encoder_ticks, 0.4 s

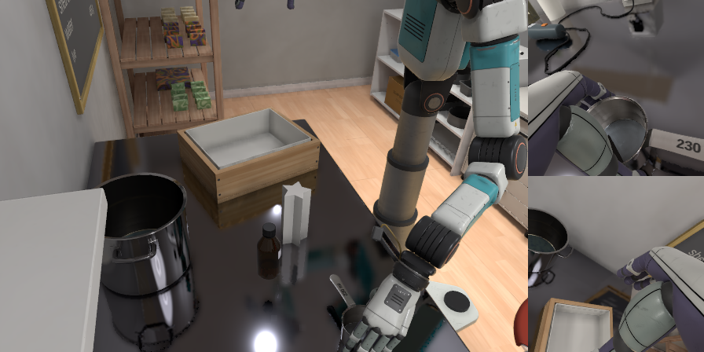R joints 115 18 -90 111 -103 90 -88, 448 58 509, 0 0 -100, 100 0 0, 93, tips 15 -10 122, 21 103 119, 4 105 123, -13 105 119, -28 101 98. L joints -15 15 42 91 28 -50 19, 315 561 29, 26 -18 -95, -57 -82 0, 88, tips 15 4 122, 22 -103 119, 4 -95 123, -12 -91 120, -28 -91 104. Torso joints 658. Camera 546 1017 718, -8 -82 -57, -100 10 0
3351,2257,1021,3308,880,3075,1052,93,15,-10,122,21,103,119,4,105,123,-13,105,119,-28,101,98,1880,2219,2528,3085,2361,1484,2260,88,15,4,122,22,-103,119,4,-95,123,-12,-91,120,-28,-91,104,658

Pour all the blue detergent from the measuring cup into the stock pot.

3351,2257,1021,3308,880,3075,1052,93,15,-10,122,21,103,119,4,105,123,-13,105,119,-28,101,98,1869,2224,2537,3113,2367,1460,2267,93,15,10,122,21,-104,119,4,-105,123,-12,-102,120,-29,-101,99,658
